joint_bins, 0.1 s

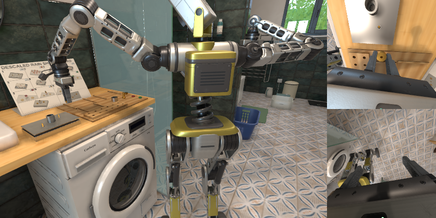R joints 148 89 -109 134 -60 116 -128, 241 -329 1130, 0 0 -100, 0 -100 0, 110. L joints 24 133 -79 92 140 -53 78, 110 655 988, 1 0 -100, 74 67 0, 24. Torso joints 431. Base. Camera -744 217 1257, 93 -5 -37, -6 -100 -2

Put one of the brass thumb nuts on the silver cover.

128 129 128 129 127 127 128 255 136 126 118 119 127 125 133 0 129 128 128 128
